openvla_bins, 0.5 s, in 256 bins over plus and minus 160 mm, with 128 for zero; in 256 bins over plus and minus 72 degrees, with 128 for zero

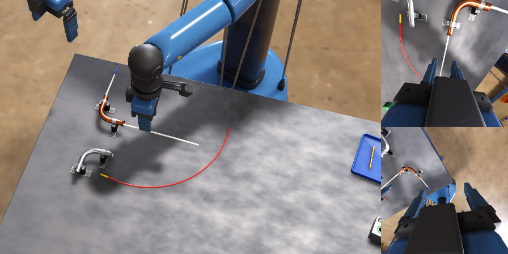R -314 -238 1471, -4 52 85, -81 -51 27, 94. L -102 -19 1511, -4 52 85, 23 -83 51, 36. Base. Camera 1368, 4 -52 -85

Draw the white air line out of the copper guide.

128 128 128 128 128 128 255 126 145 153 128 128 128 96 128 128 128
